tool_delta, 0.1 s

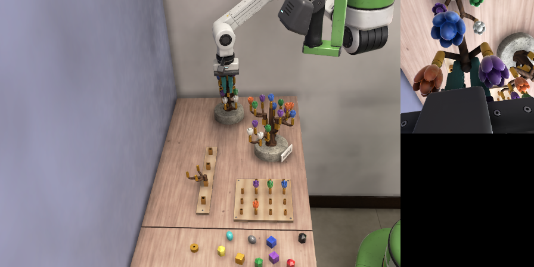R 21 913 1494, 0 100 -2, 100 -1 -6, 14. Base. Camera 1149, -6 60 80, 100 10 0

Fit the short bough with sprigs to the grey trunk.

R520506490501501519486 B500500500
